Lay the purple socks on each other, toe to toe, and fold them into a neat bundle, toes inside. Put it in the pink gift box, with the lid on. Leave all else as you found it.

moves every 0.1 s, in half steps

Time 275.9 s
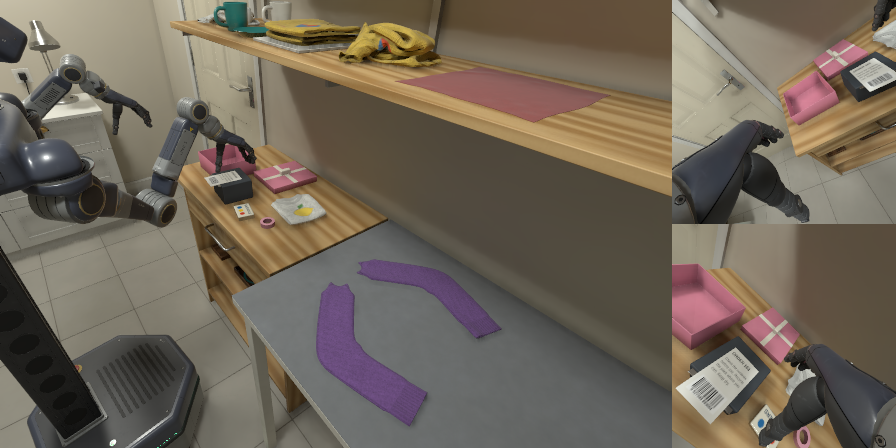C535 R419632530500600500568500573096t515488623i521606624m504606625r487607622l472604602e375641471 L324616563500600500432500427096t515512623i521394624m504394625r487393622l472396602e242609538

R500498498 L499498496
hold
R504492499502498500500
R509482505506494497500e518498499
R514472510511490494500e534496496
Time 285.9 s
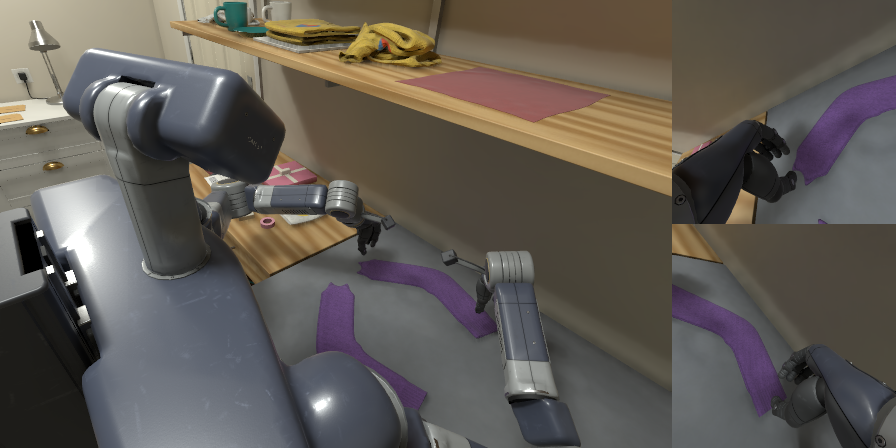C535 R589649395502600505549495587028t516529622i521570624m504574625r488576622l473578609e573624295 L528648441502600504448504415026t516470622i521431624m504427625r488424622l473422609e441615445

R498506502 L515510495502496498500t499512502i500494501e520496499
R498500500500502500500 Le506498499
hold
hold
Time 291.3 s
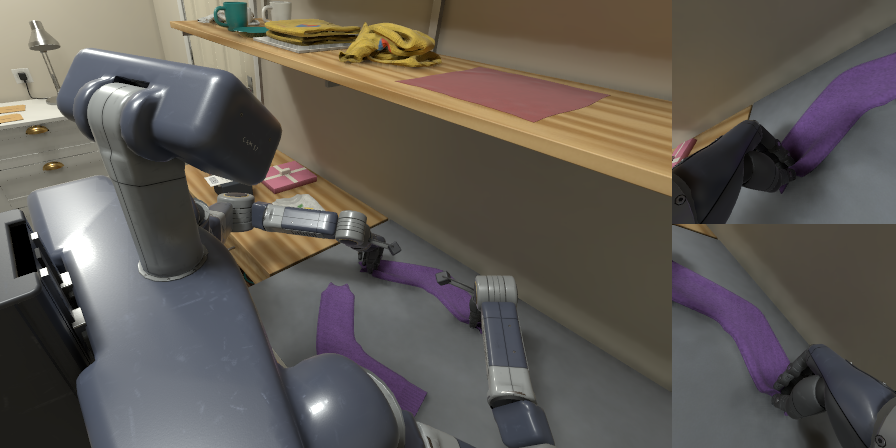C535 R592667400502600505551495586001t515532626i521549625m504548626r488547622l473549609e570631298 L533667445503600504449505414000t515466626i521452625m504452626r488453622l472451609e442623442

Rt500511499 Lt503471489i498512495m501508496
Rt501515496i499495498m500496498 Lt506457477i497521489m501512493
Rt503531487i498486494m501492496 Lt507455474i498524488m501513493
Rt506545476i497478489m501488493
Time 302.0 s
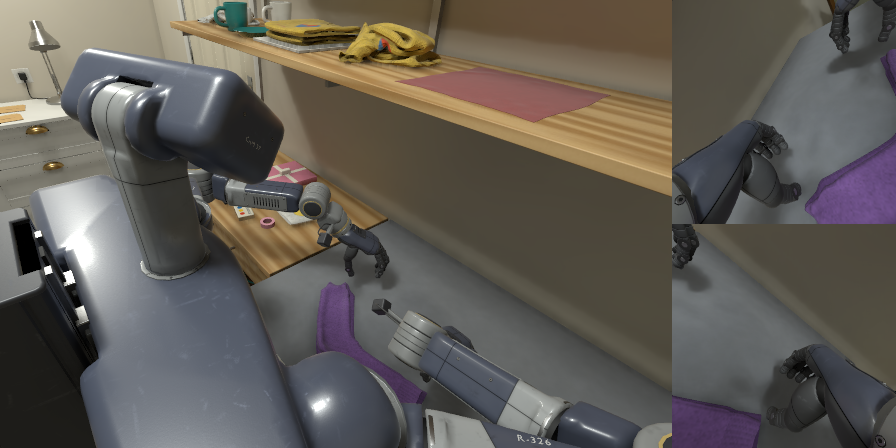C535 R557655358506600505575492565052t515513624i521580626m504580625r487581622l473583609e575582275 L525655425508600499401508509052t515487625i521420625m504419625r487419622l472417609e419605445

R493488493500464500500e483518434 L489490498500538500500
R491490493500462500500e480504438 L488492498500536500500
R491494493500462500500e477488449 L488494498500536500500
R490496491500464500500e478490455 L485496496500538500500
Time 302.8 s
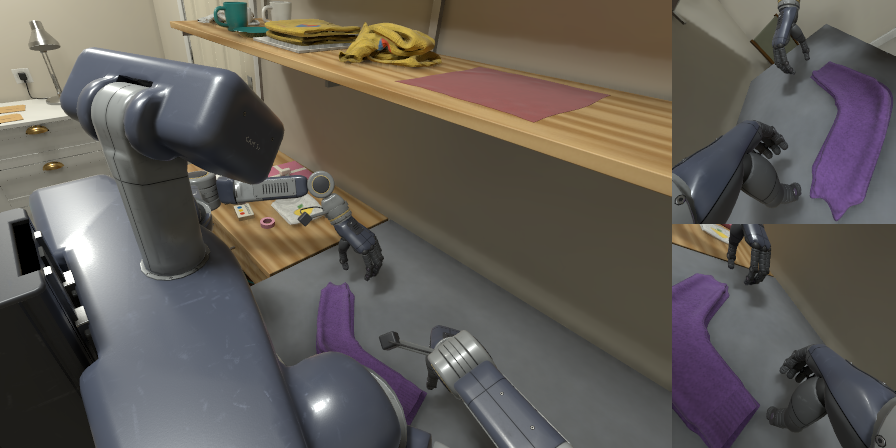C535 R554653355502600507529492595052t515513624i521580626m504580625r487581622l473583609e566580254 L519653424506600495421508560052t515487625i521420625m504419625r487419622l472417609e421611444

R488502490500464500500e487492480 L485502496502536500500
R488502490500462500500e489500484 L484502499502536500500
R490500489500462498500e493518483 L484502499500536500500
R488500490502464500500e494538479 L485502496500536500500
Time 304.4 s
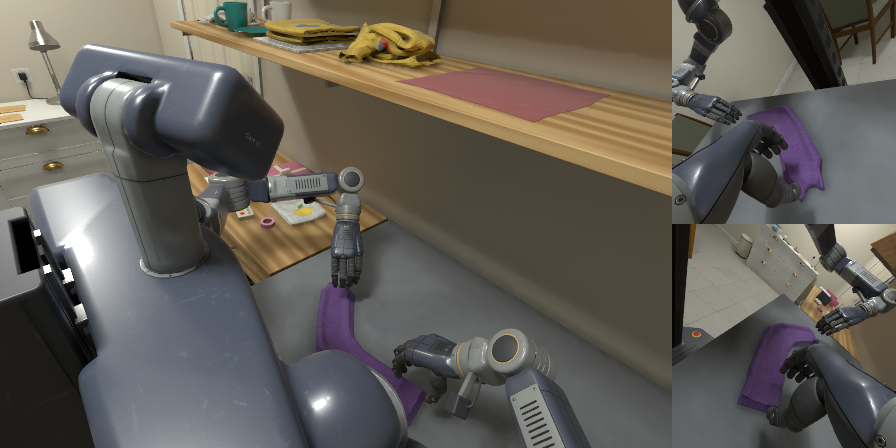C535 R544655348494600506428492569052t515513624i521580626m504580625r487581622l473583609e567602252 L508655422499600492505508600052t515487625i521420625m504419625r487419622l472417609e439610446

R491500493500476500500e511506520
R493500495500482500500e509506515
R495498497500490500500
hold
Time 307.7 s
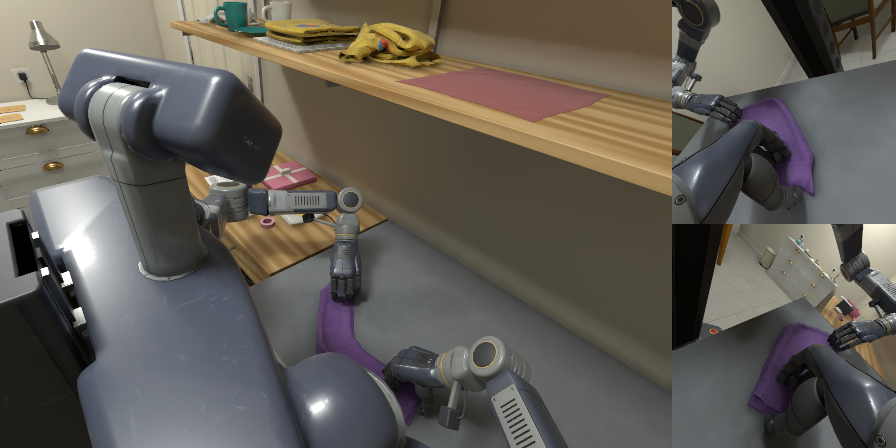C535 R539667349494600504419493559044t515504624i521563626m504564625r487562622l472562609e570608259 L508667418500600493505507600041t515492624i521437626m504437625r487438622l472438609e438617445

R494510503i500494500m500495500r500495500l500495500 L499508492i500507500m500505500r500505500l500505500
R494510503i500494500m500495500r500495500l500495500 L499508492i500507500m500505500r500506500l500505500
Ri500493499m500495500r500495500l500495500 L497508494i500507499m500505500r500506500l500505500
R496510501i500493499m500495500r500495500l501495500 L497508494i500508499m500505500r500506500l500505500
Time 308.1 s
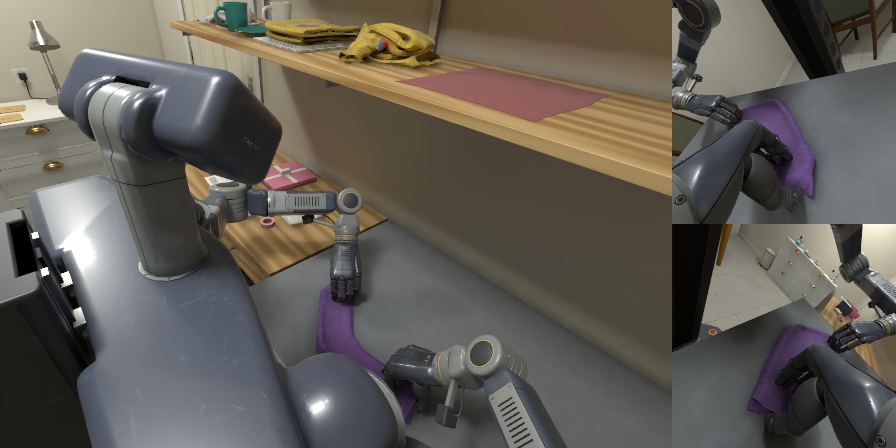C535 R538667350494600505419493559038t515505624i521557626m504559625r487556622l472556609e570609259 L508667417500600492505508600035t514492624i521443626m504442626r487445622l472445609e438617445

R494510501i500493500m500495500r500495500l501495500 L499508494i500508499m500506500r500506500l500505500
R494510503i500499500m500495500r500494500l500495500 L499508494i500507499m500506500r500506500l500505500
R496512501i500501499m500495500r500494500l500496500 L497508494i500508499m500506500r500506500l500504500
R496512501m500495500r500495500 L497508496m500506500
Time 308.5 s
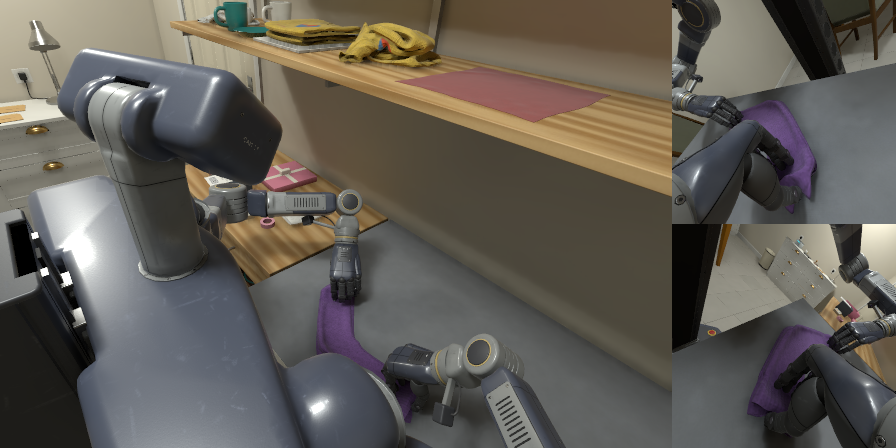C535 R537667351494600505419492559032t515505624i521552626m504554626r487549622l472550609e570609260 L508667416500600492505508600027t515491624i521450626m504448626r487452622l472450609e438618444

Rt500517500i500493498m500498499 Lm500506500
Rt502534496i499484495m500495497 Lt502474497i499508497m501505498
Rt504549488i498476490m501491495 Lt503458490i498515493m501509495
Rt505550483i496476487m501487494 Lt505449481i497521488m502513492
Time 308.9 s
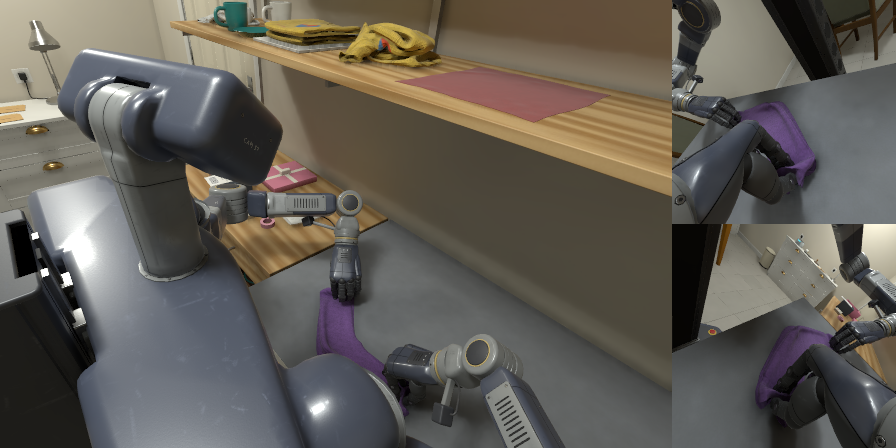C535 R537668350494600504419493559003t516526623i521542622m505547622r487547622l472549609e571609260 L508668415500600492505508600002t515472623i521456623m504454624r487454622l472451609e438618444

Rt504538484i497484490m501488496 Lm501512494
Ri497483490m500489497 L498506502t505461482
Rt504539483 Lt505461482
Rt504539482 Lt504460481
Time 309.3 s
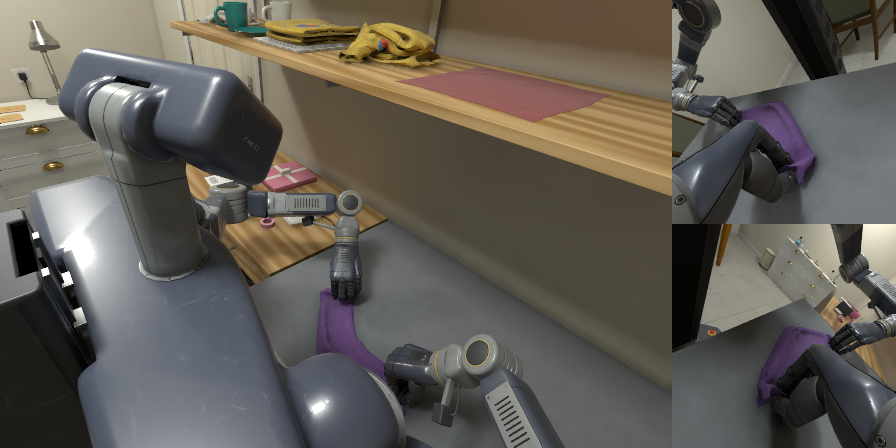C535 R537668351494600505419492559001t516528623i521543623m505544623r487547622l472549609e570609260 L508668415500600492505508600001t516470623i521455624m505455624r487454622l472451609e438618444

Rt504540481
R500506498500500502500 L495498497504500501500
R500504498503500506500 L496480488510498500500e497478507
R500500498506500509500 L496460474518496499500
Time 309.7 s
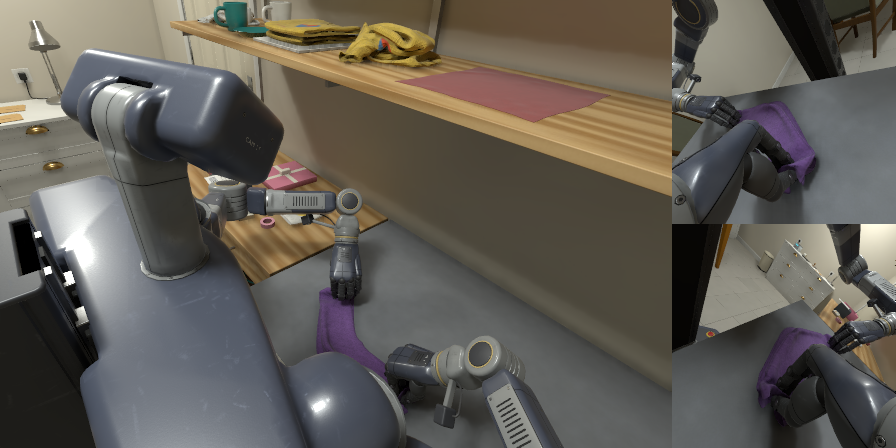C535 R537668351491599506420489558001t516528623i521544623m505543623r487547622l472549609e570610259 L508665414500600497504503600001t516470623i521454624m505454624r487454622l472451609e437616445

R500494498508500511500i497481489 L497446460524494500500
R500490498508500511500t504540481 L498446450526492500500
R500488498510500513500 L501458441528490499500
R500488498510500513500m501491494e488518486 L501472433529490501500e537448504
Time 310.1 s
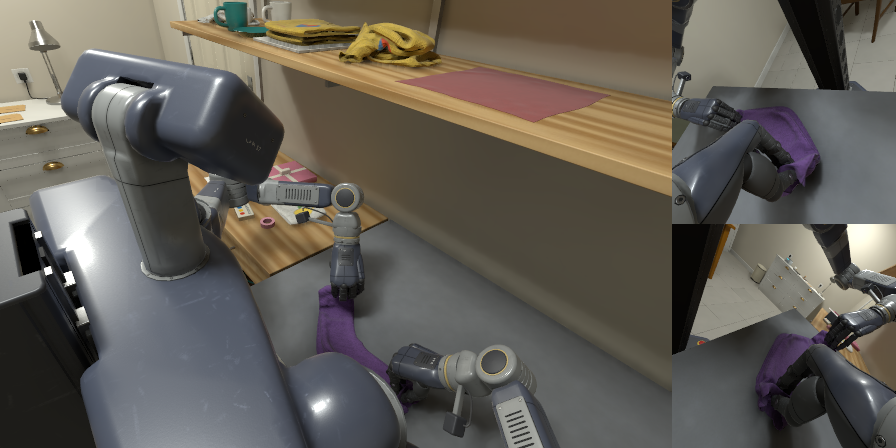C535 R537665351483598513421478557000t516529623i521545624m505544624r487547622l472549609e567615256 L508655404499598518498482598000t516470623i521454624m505454624r487454622l472451609e439607447

R500488498510500513500e488516490 L502484427529490501500
R502486498508500513500 L504494426529490501500
R500486498508500513500 L506506426529488501500
R500488498508500513500 L507518430531488501500
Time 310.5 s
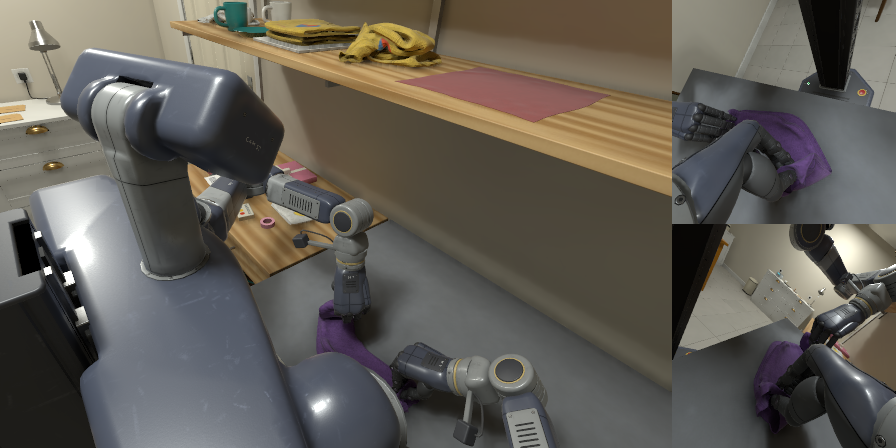C535 R537662351474594519423467555000t516529623i521545624m504544624r487547622l472549609e564619254 L509654389496592539491461591000t516470623i521454624m505455624r487454622l472451609e454597445

R500490498508500511500m502492495 L508532436529488501500
R500492498506500509500 L509538444525490502500
R500494500505500507500 L505536457521492503500e575490463
R498496500e498506498 L504526473514494502500
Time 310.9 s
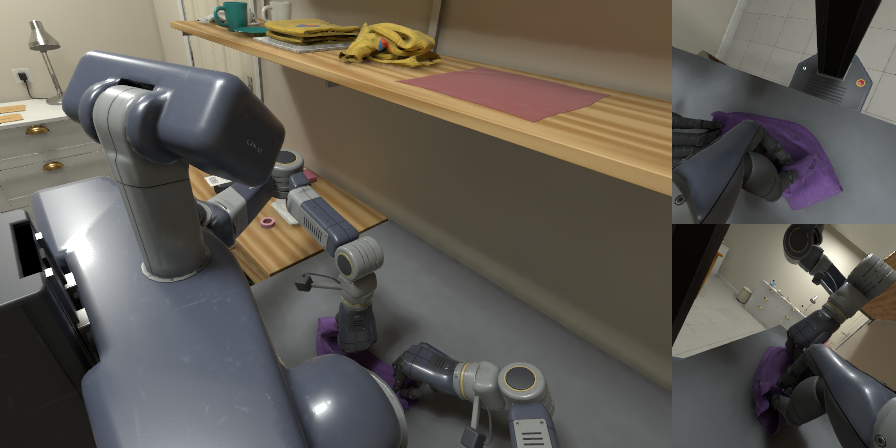C535 R537661351467591524426460554000t516529623i521545624m503544624r487547622l472549609e562623253 L511662378491583555486444582000t516470623i521454624m505455624r487454622l472451609e473593437

R496496501502500502500e500498500 L500512488
hold
hold
L498500500
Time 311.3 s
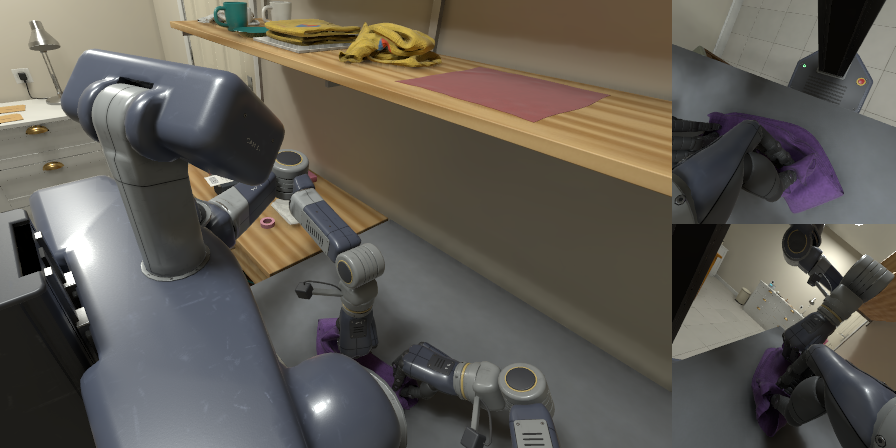C535 R537661351467591524426459553000t516529623i521545624m503544624r487547622l472549609e562622252 L511663377490583556486444581000t516470623i521454624m505455624r487454622l472451609e476592436

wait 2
L498500500
R496500501
hold
L498500500
hold
L498500500t504461482r500499500
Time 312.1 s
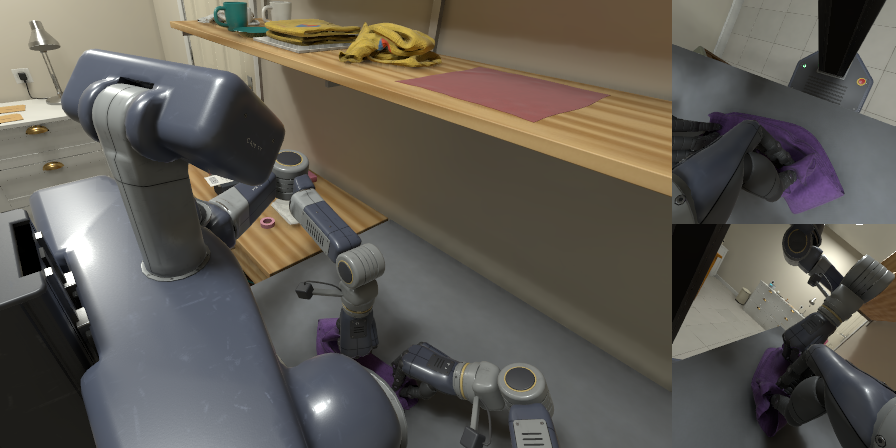C535 R537661351467591524426459553000t516530623i521545624m503544624r487547622l472549609e562622252 L511663378490583555486444581000t516470623i521454624m505455624r487454622l472451609e476592436

L498498500492500499500t503471490i498509496m499499500r499489503l497491502
L498498500481500497500t500506503i501475505m498469505r498470505l495470502
R498500500 L496498501473500494500t500534502i501448502m499445502r499447501l499452496
L496498499466500493500t500547499i503444498m500451500r499453497l503457492
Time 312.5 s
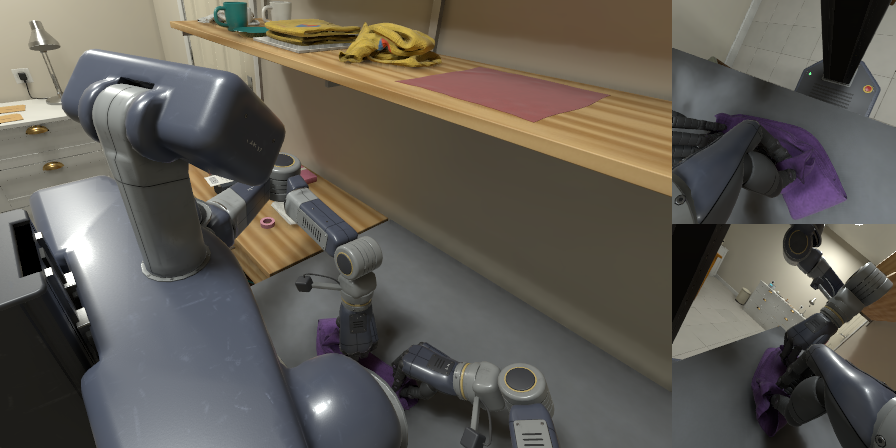C535 R537661351467591524426459553000t516530623i521545624m503544624r487547622l472549609e562622252 L511663377492589545485454588030t515475626i520434629m503427629r485424627l467423612e470596440

L499496496465500494500i501460495m501472497r502470495
L499498492465500494500i500479494m501479496r503485495l503489495
L500498488465500494500m501485496r502494498
L501494484465500494500t500501500i500496499m500493498r501498499e454548505
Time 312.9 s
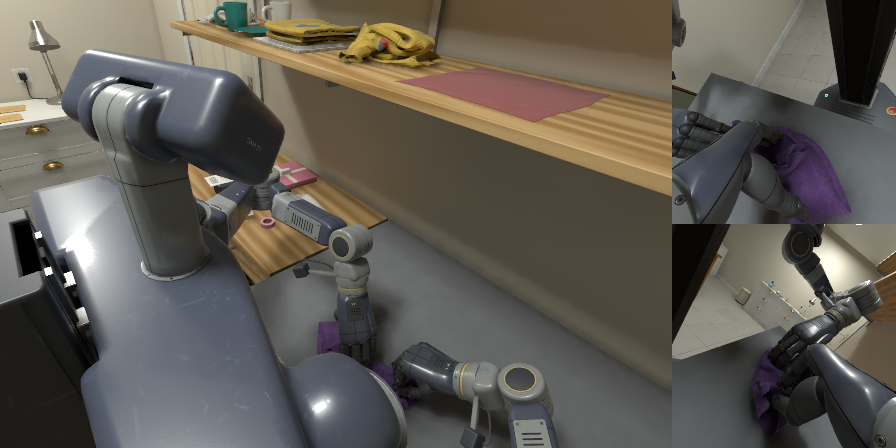C535 R537661351467591524426459553000t516530623i521545624m503544624r487547622l472549609e562622252 L511662375497598519483480597096t515512623i521395625m504392625r488393621l472397603e457607444

L503492481465500494500i500499499m500501500e460546501
L503490479466500493500
L502488475475500496500m500503501
L504482473483500497500i500499500
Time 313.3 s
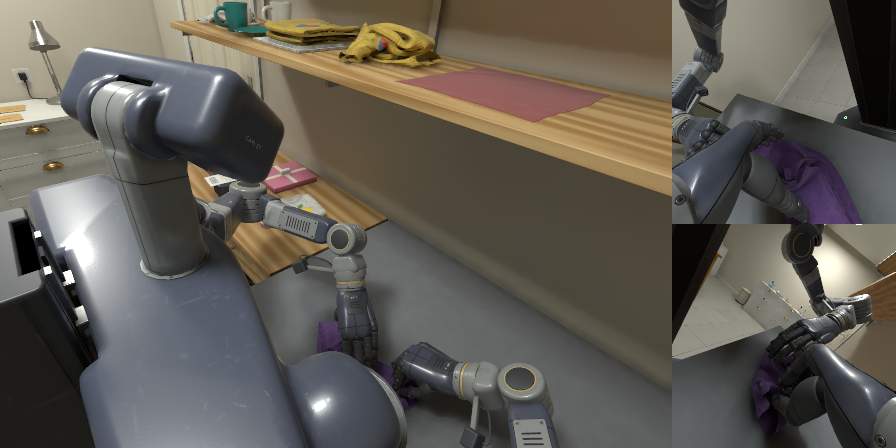C535 R537661351467591524426459553000t516530623i521545624m503544624r487547622l472549609e562622252 L513660369501600496483504598096t515512623i521395624m504393625r488393621l472397603e450617443

L501466480
L497448492498498500500
R492492503495502493500 L489442522500488502500e480466513
R485482509487504484500 L481450556502476502500e440468518
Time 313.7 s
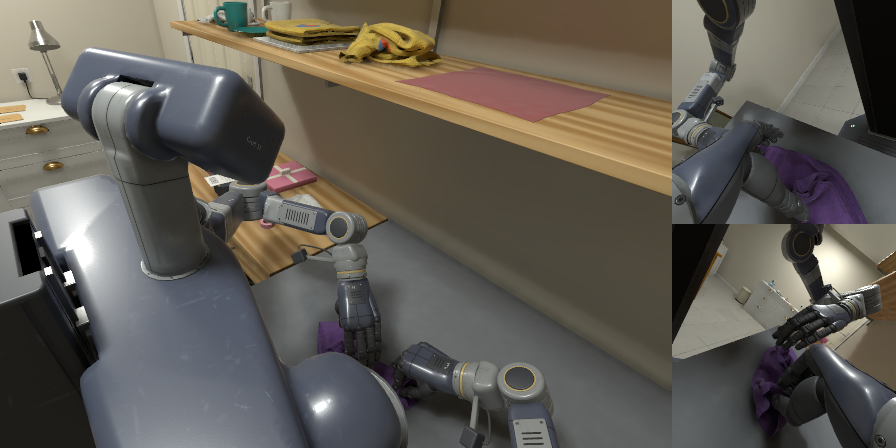C535 R537660351469592523426461554000t516530623i521545624m503544624r487547622l472549609e563621253 L512651368501600492479508597096t515512623i521394624m504394625r488393621l472397603e449613444

R482476511480506477500 L473466581502468502500e413482512
R478474514477506473500 L470482592502466502500e398494507
R477474518477508471500 L469492594502464502500e398496496
R477474518477508471500 L471492594502464502500e405496489
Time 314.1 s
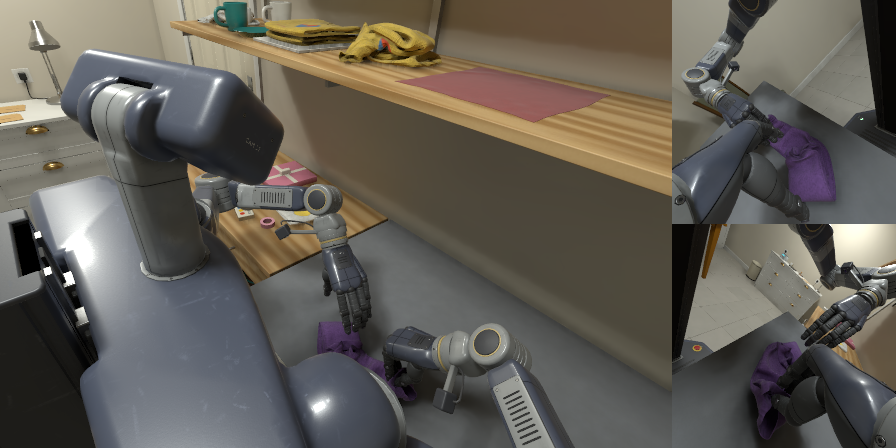C535 R533656354488599508423485562000t516529623i521545624m503544624r487547622l472549609e571604260 L507646387502600494455506589096t515512623i521394624m504394625r488393621l472397603e428611446

R473474523477508473500 L473492594502464502500e412498484
R470476527477510473500 L471492594502464502500e422496480
R463480536478512475500 L470492592503464504500e432492481
R457484546480514477500e506430623 L470490592503464504500e440490479
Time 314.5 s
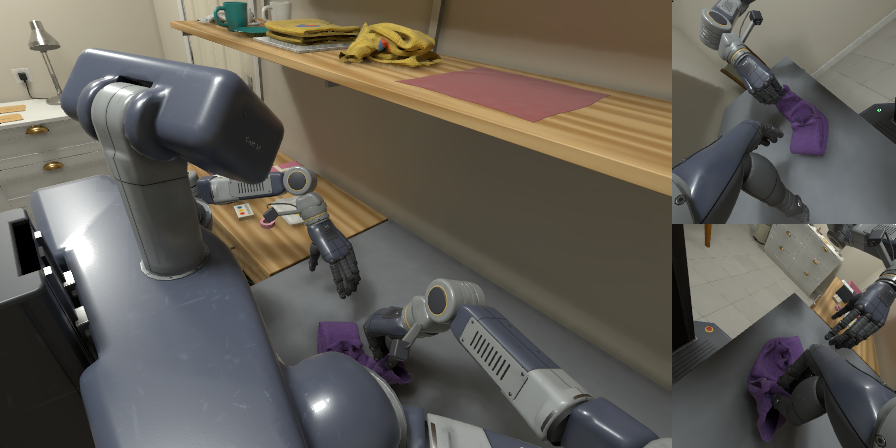C535 R528651359508599491427512568000t516529623i521545624m504544624r487547622l472549609e576583279 L501644408502600496432504573096t515512623i521394624m504394625r488393621l472397603e410610442

R452488552481516481500e499458630 L471490594502464502500e446490478
R451490557483516484500 L473492594502464502500e450492478
R451496559483516484500 L472492592502464502500e460490480
R453502558483518484500 L472490592505464503500e465486483
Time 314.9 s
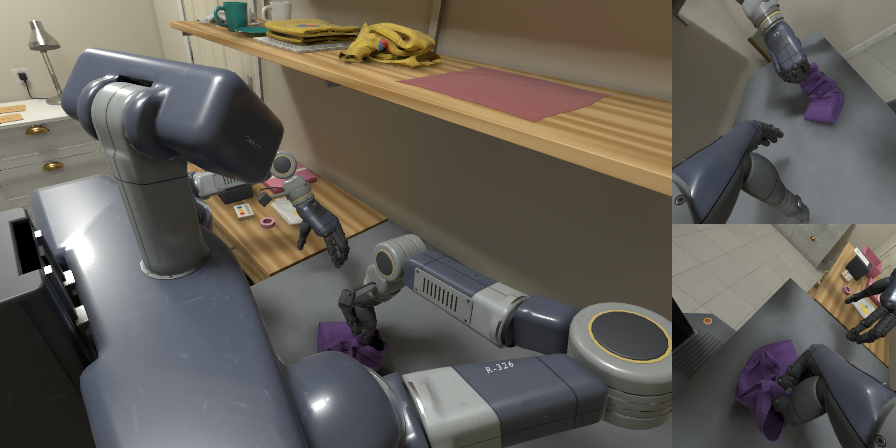C535 R518649371519595476438531572000t516529623i521545624m504544623r487547622l472549609e573573308 L494642429502600497415503552096t515512623i521394624m504394625r488393621l472397603e399608437

R457512560483518484500 L473490585504466501500e478486487
R461524559482516487500 L476492579502470502500
R467534556482516487500 L480494564502474502500
R472542551484516488500 L485494547502480502500
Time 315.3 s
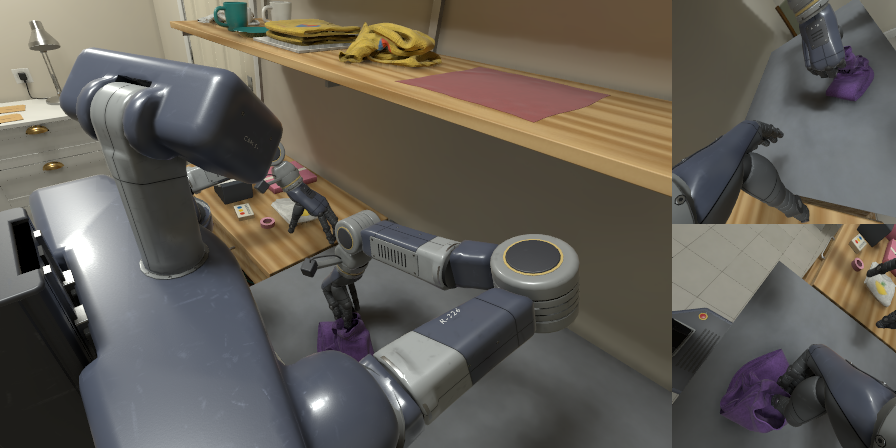C535 R510653384525588460452548574000t516529623i521545624m504544623r487547622l472549609e562573332 L489641447501600499405501531096t515512623i521394624m504394625r488393621l472397603e394606434

R479540542486514490500 L492496526
R485534531489510492500
R493520517495506495500
R499508504
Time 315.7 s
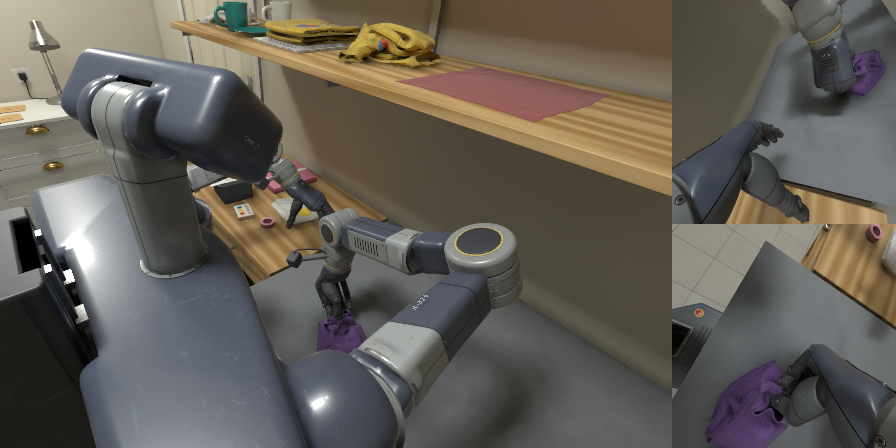C535 R506660391527582450461557573000t516529623i521545624m504544623r487547622l472549609e554578344 L488641451500600500404500527096t515512623i521394624m504394625r488393621l472397603e394606434

R500500498 L501498496500498500500
hold
hold
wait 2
L499496496
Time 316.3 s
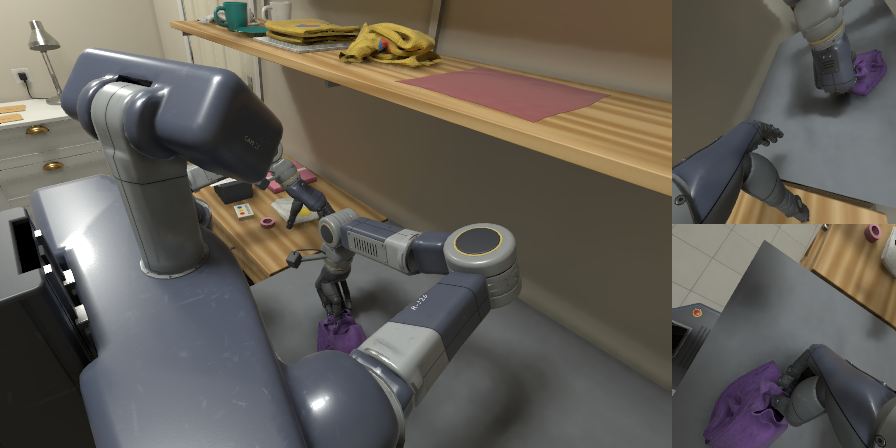C535 R506661391527583450461556573000t516529623i521545624m504544623r487547622l472549609e554578344 L488641450500600500404500526096t515512623i521394624m504394625r488393621l472397603e394606434

R501498496
hold
L501498496
R500498498
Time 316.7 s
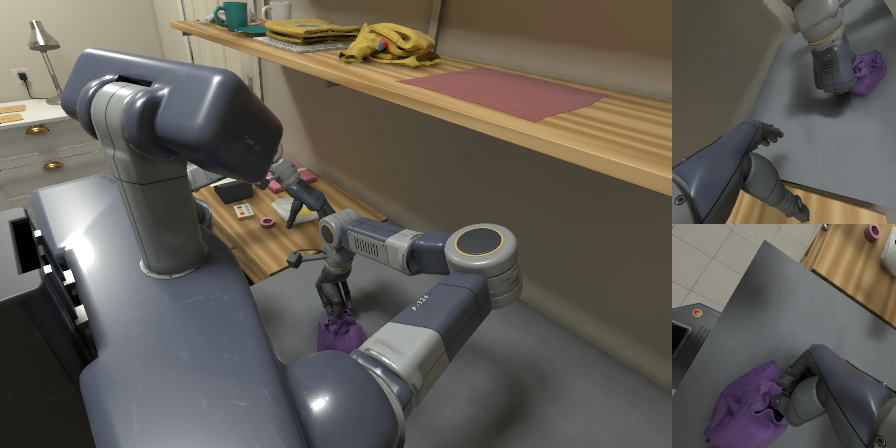C535 R507661391527583450461556573000t516529623i521545624m504544623r487547622l472549609e555578344 L488640450500600500403500526096t515512623i521394624m504394625r488393621l472397603e394606434

hold
hold
R500498498509500507500t504537483i497482490m502493496r500501500l500501500e512494486
R500498498520500511500t502524492i499496497m500505500r500509501l498507501
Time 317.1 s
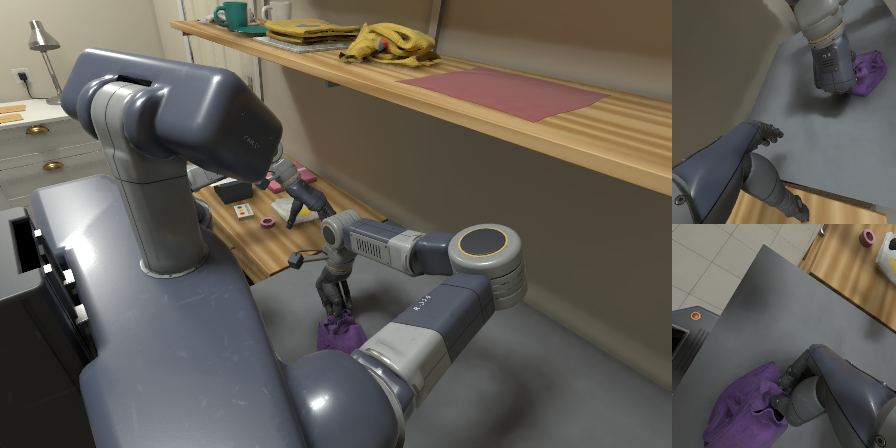C535 R506660392524586454460552576000t516530623i521545624m503544624r487547622l472550609e556578343 L488640450500600500404500526096t515512623i521394624m504394625r488393621l472397603e394606434

R502496498527500514500t500503499i500517503m500520502r499519501l498518501
R500496498529500516500t499491501i500526502m500525502r498524501l500523500
R498496500531500517500t499486502i500521500m501518500r501516499l501516499
R495496505533500517500t499488502i500514499m501512500r501509499l501508499e531504456
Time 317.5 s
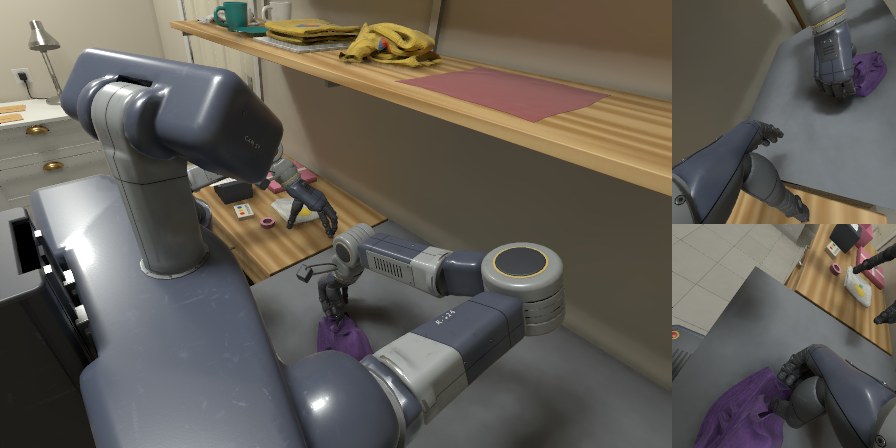C535 R506660393513596475455529585030t515523624i521570626m503568625r487570622l472572609e563578333 L488640450500600500404500526096t515512623i521394624m504394625r488393621l472397603e394606434

R493494509533500517500t500496501i500505499m501505500l501503499
R493490509531500515500i500501500l501502500
R493472507518500511500
R496456499e503482483
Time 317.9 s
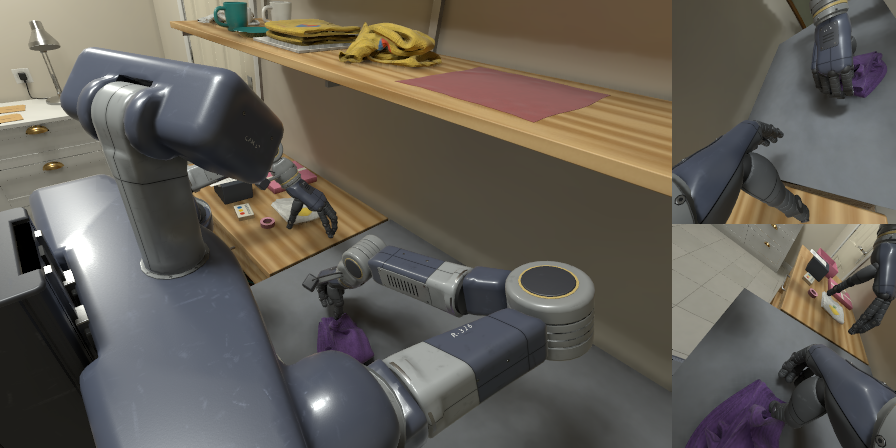C535 R504656396504600492453509588035t515521625i521572625m504572625r487572622l472574609e568579326 L488640450500600500404500526096t515512623i521394624m504394625r488393621l472397603e394606434

R511458466500502498500
R525470429497502496500
R535486405496504499500e523474415
R538498399494504499500e526496409
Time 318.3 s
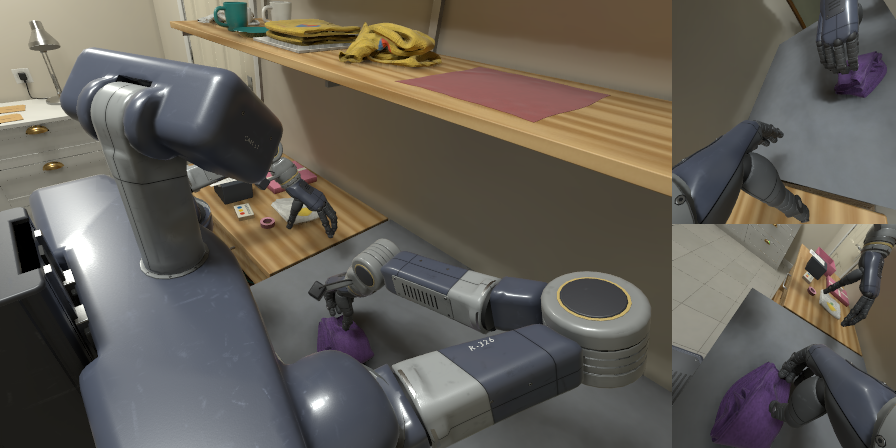C535 R510651380505599490455511589035t515521625i521572625m504572625r487572622l472574609e571572313 L488640450500600500404500526096t515512623i521394624m504394625r488393621l472397603e394606434

R534512411493502497500e525522419
R524526433495502497500
R504540477
R487546520498500500500
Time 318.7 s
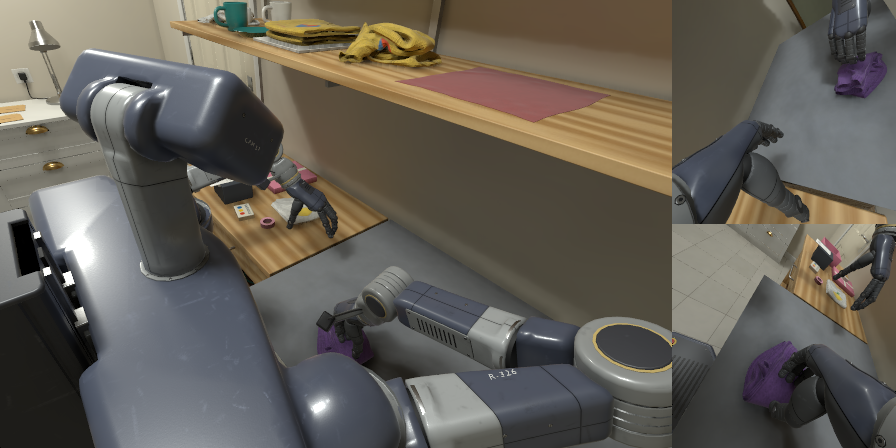C535 R513657371507599487457514589035t515521625i521572625m504572625r487572622l472574609e575576301 L488640450500600500404500526096t515512623i521394624m504394625r488393621l472397603e394606434

R477534546498500500500
R472518553
R472506553e482508566
R472500551e478504562
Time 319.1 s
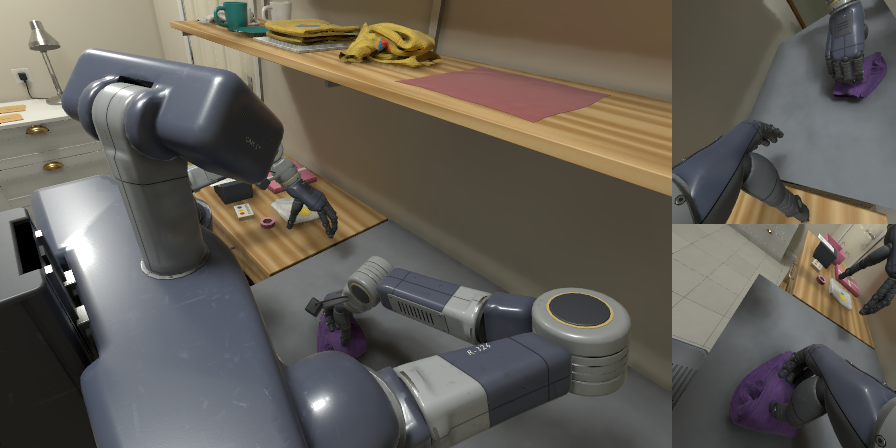C535 R508661382507599486457515589035t515521625i521572625m504572625r487572622l472574609e573581316 L488640450500600500404500526096t515512623i521394624m504394625r488393621l472397603e394606434

R472496551e479508556
R472494551e478510552
R476478549e477500544
R479460542e481488532
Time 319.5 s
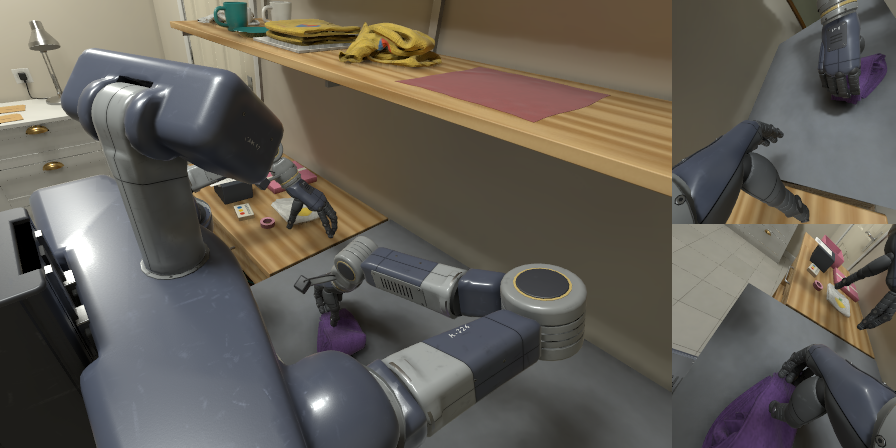C535 R502658394507599486457515589035t515521625i521572625m504572625r487572622l472574609e568582327 L488640450500600500404500526096t515512623i521394624m504394625r488393621l472397603e394606434

R484446529e486480516
R490446514e491480506
R497466505
R500488500
